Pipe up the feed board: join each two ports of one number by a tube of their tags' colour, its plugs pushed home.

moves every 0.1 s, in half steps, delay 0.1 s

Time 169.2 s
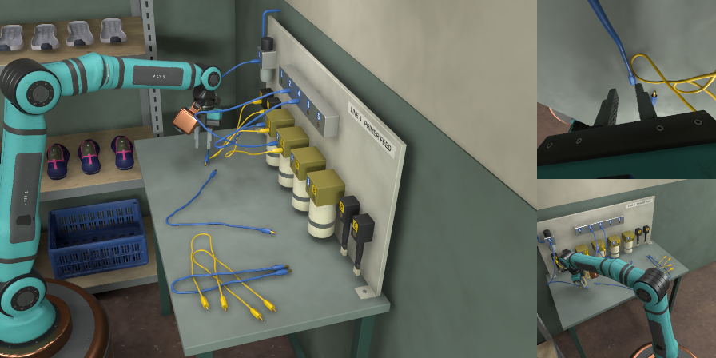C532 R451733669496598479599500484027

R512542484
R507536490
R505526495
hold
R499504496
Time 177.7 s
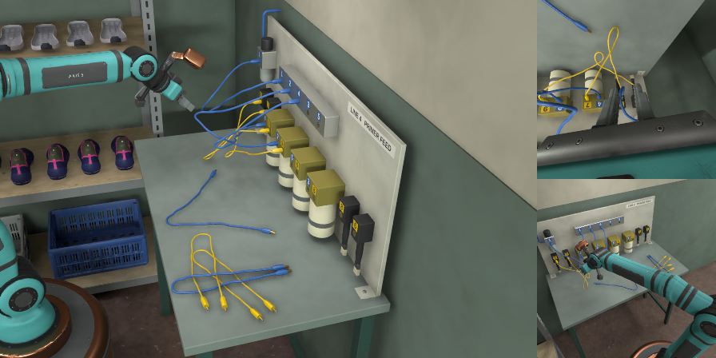C532 R441695662551574544434500576024

R484654502502464499500
R509652495504466499500
R532646487502470499500
R551628473502474499500
R564602461502480499500
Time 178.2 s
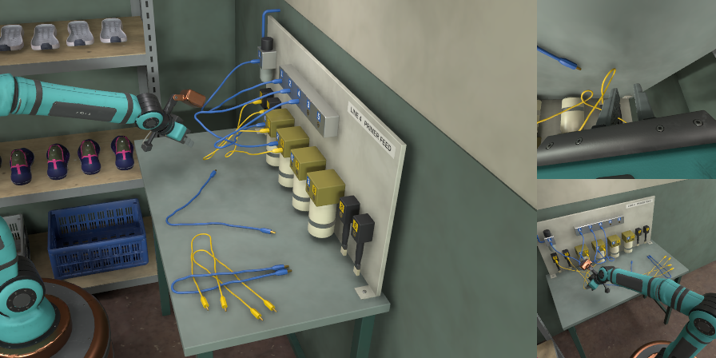C532 R441727662539573556418500557024

R567570452502486499500
R566542446
R557518446499496498500
R548502451499498498500
R537496460
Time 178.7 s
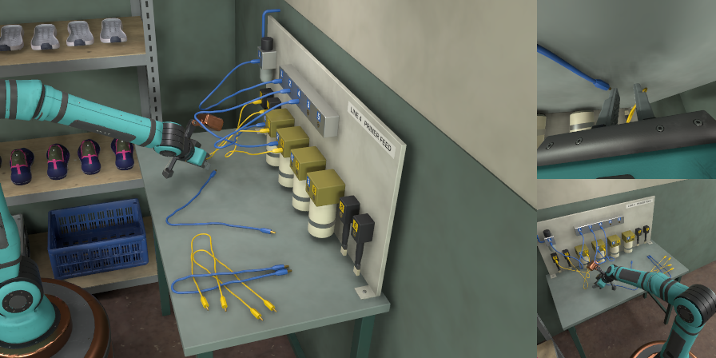C532 R454740652535572560413500550024

R525494472
R514494484
R506496492500500500500
hold
hold
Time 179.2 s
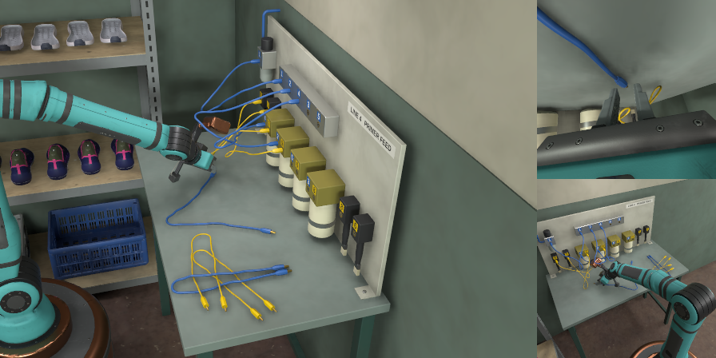C532 R459739647534572560413500550024

hold
hold
hold
hold
R498498501
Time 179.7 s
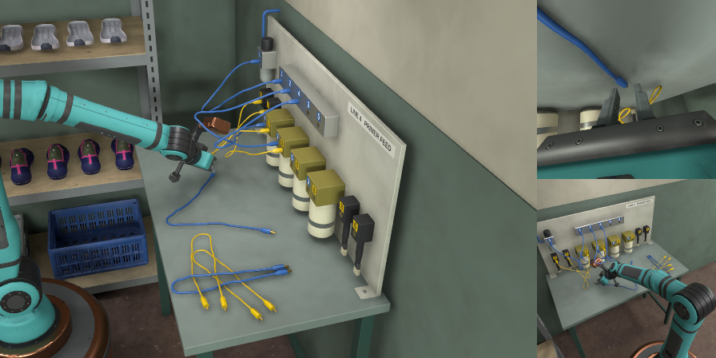C532 R459739647534572560413500550024

hold
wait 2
R506506500
R513514501502500499500
R515520502
R509520502
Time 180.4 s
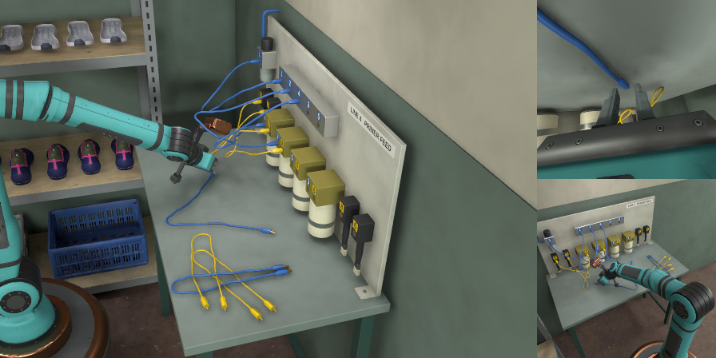C532 R460741648534572560413500550024

R502512501
hold
hold
R499498498500500500476
hold
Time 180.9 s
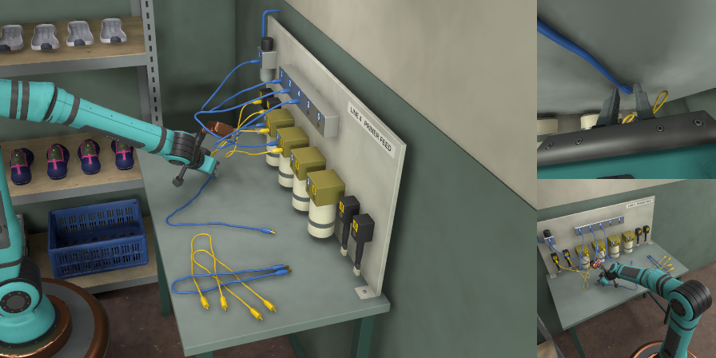C532 R461743648534572561413500550024

hold
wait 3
R490496503
R483494507
R464490512
R448488515
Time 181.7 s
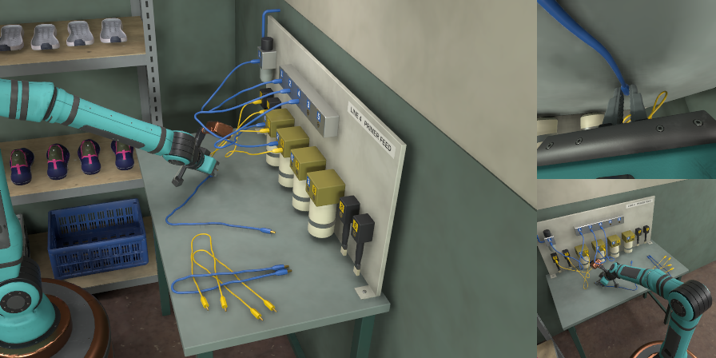C532 R460743648534572561413499550011

R424490511499502498500
R408490499500506500500
R398492469500512500500
R402492432500520500500
R432486394500528500500
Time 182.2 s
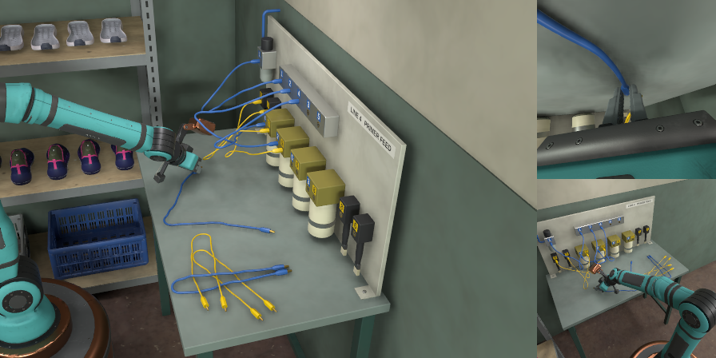C532 R445741649536572559415500552011

R472474366500536500500
R520460357499540502500
R554448360498540501500
R582438373496540501500
R601430386496538501500
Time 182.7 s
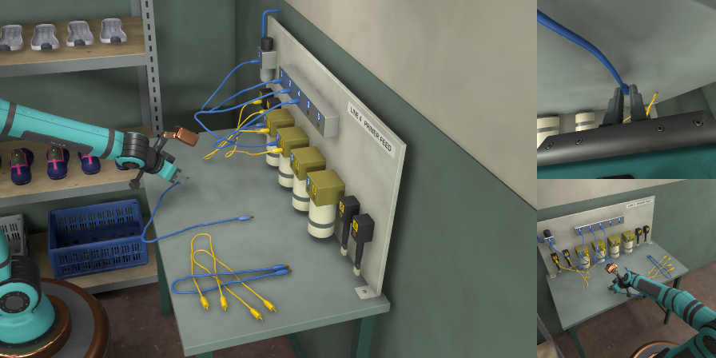C532 R440736625549572550429499571011

R616426403498538501500
R626424416498536501500
R636426430498534499500
R642426445498532499500
R649432460498530499500
